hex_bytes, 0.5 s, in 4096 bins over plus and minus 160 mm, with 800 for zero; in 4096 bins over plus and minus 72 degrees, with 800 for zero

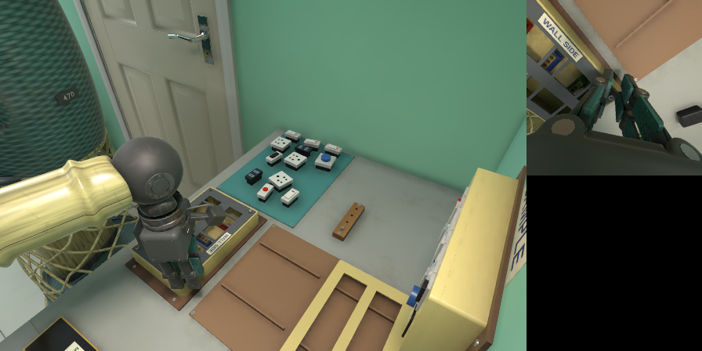R -152 480 317, 2 100 -1, -3 0 -100, 16. Camera 1321, -2 64 77, 100 4 0

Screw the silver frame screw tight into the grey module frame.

7A27547FB8238031C9DBA
